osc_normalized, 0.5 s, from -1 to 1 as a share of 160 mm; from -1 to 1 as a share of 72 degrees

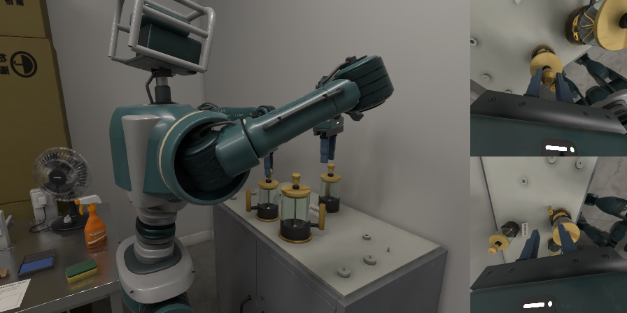R 486 -108 282, 0 0 -100, -93 -36 0, 37. L 423 108 194, -2 -12 -99, -77 -64 9, 26. Base. Camera -146 -695 487, 46 86 -23, 88 -48 -2

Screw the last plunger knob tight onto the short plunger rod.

[0.000, 0.000, 0.000, 0.000, 0.000, 0.000, 0.32, -0.001, 0.002, -0.001, 0.001, 0.006, 0.025, 0.34, 0.000, 0.000, 0.000]
